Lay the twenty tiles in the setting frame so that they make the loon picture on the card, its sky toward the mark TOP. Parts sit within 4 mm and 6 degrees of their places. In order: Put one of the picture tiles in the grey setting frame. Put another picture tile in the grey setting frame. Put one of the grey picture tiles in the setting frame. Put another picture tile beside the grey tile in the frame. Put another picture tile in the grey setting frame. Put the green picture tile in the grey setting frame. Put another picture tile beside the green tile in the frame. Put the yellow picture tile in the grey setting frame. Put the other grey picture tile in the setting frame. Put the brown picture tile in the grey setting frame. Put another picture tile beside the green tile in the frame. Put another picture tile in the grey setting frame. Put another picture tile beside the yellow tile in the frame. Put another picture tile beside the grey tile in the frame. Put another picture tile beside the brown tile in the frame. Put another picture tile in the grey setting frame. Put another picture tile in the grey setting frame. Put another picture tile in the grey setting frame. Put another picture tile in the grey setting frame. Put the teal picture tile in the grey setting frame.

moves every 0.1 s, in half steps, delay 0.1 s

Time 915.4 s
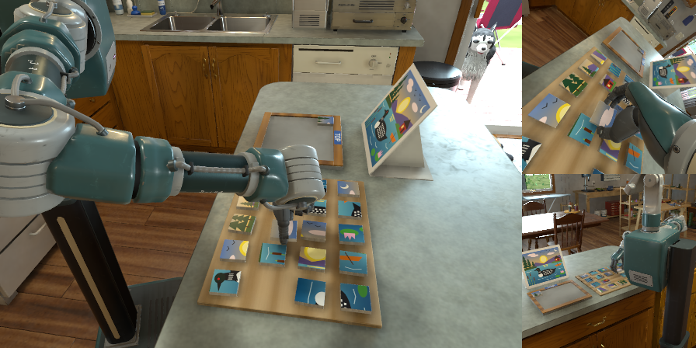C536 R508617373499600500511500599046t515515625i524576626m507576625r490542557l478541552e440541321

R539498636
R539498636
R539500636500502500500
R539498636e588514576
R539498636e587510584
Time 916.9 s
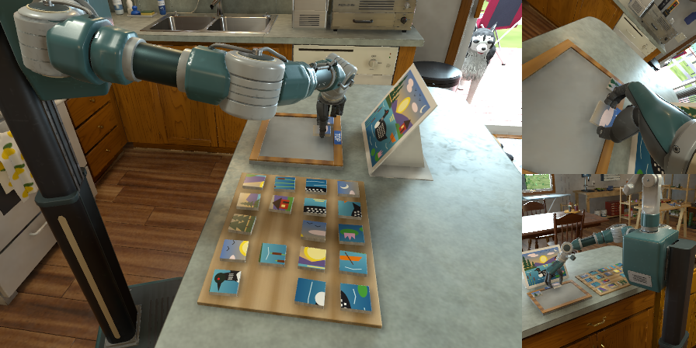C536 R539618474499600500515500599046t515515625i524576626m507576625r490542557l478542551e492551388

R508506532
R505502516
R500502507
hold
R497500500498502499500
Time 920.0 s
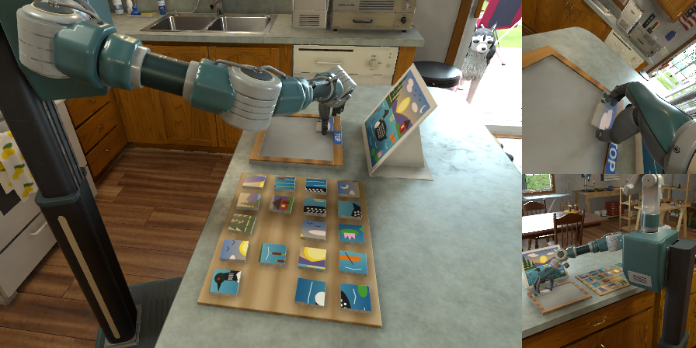C536 R543623491502599517514483597060t515508625i523584626m507583625r490540563l479539557e490562397

Rt500503499m499501500r500500502
Rr500500502
Rr500500502l501500501
Rt499504500
Rt499505500
hold
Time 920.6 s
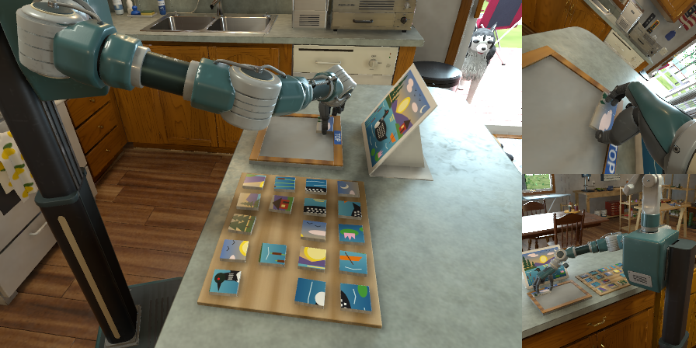C536 R543623491502599517514483597061t515508624i523584626m506583625r490540566l479539560e490562398

Rt500506500
R497498500
R497496498t500507500
R495486494498498499500
R493472490493496500500
R486468476489490501500t500505500e507466485
R475476458486482502500t500500501
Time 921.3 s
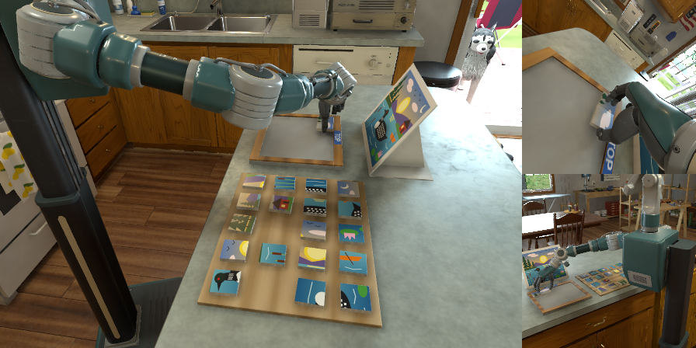C536 R543620490502599515513484598055t515513624i523584626m506583625r490540566l479539560e491560396

R461488429487472500500t500497500
R449494403487462500500t500496500
R441496386489456501500
R438498381487454500500e482490418
R436500383490454500500e476488416
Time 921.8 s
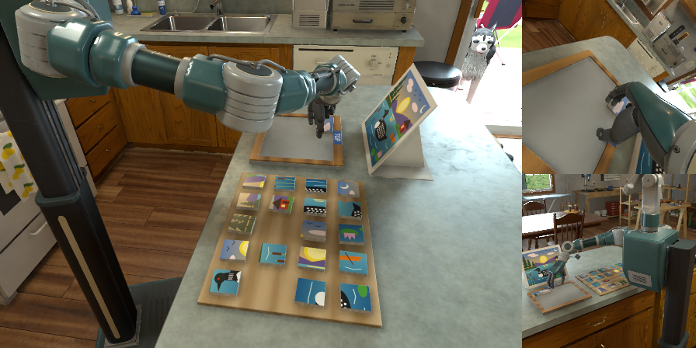C536 R533617470500600505487496599057t515511624i523584626m506583625r490540566l479539560e490555381

R436498383494454501500e472492418
R436500380499454502500e467498419
R438500381500454503500e463496424
R438500381500454503500
R438500381499454502500
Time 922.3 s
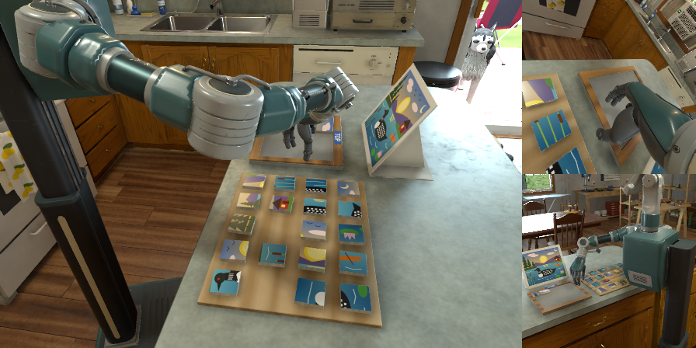C536 R518617440501600501450500587058t515511624i523584626m506583625r490540566l479539560e482553359

R438498381499454502500
R438498381499454502500
R438498381499454502500e451480439
R438500381499454502500
R438500381500454503500
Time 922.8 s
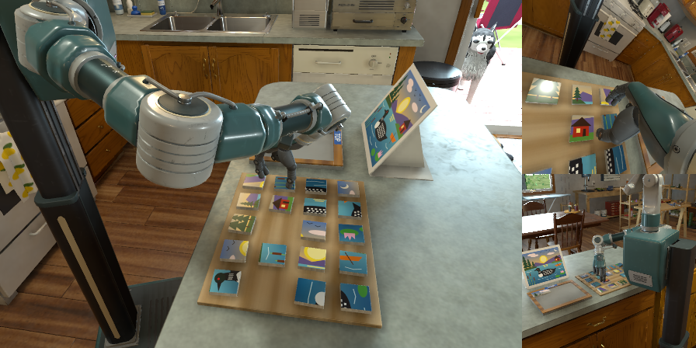C536 R503617410501600500420501560058t515511624i523584626m506583625r490540566l479539560e469550342

R436502380500456503500
R439502385499458502500
R445502394499460502500
R453504413499466502500
R464508432499472502500
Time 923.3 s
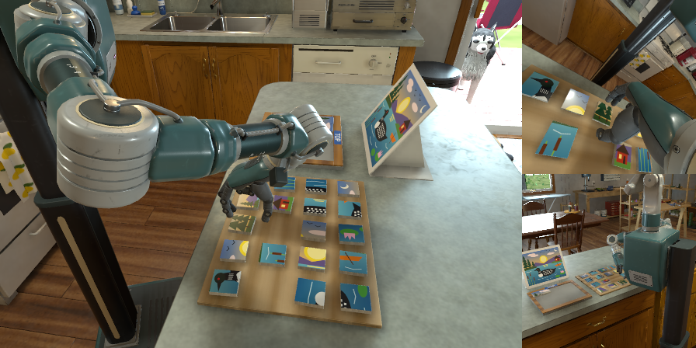C536 R488618380501600501404500527058t515511624i523584626m506583625r490540566l479539560e453546329

R475508453499480502500
R484506472497488500500
R490504487
R494504495
R496502499500500500500
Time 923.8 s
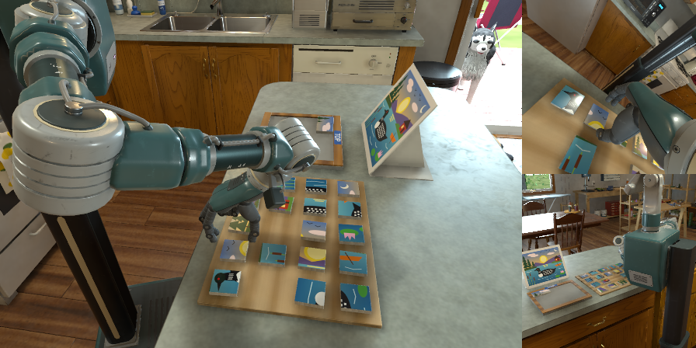C536 R482619369500600500401500511058t515511624i523584626m506583625r490540566l479539560e447544325

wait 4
R499498502
hold
hold
hold
R500512500
R501524498
